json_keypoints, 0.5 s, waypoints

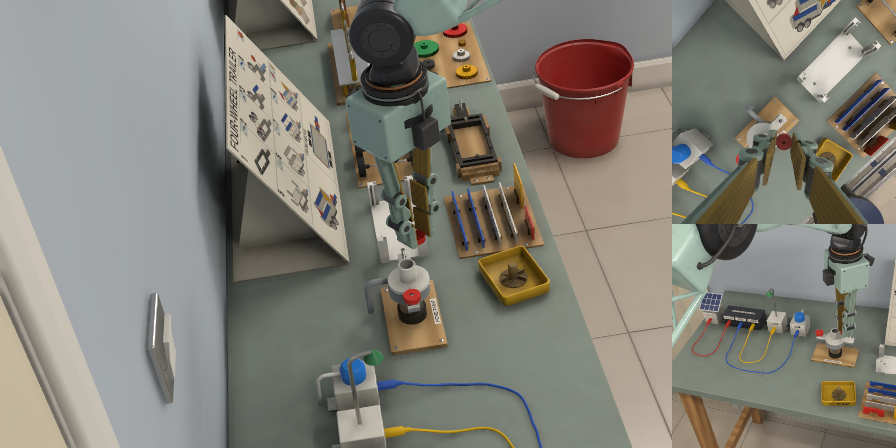R 983 -295 151, -2 0 -100, -81 -59 1, 23. Camera 1065 984 1196, 2 -78 -62, -99 8 -14
{"arm": {"points": [984.8, -295.3, 270.9, 1000.2, -282.0, 150.7, 965.4, -307.5, 151.2]}}

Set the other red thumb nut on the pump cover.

{"arm": {"points": [1004.2, -306.2, 255.0, 1010.2, -298.9, 134.9, 997.5, -314.3, 135.0]}}
